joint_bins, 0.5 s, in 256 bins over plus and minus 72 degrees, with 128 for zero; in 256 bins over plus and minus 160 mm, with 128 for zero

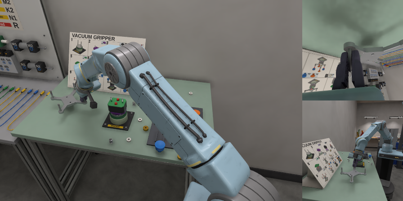R joints 17 58 -4 66 3 36 -25, 756 -238 79, 42 -10 -90, 22 98 0, 7. Torso joints 561. Base. Camera 149 261 651, 35 -70 -62, -89 -46 2

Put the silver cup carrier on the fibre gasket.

128 126 128 129 128 129 127 0 128 128 128 128
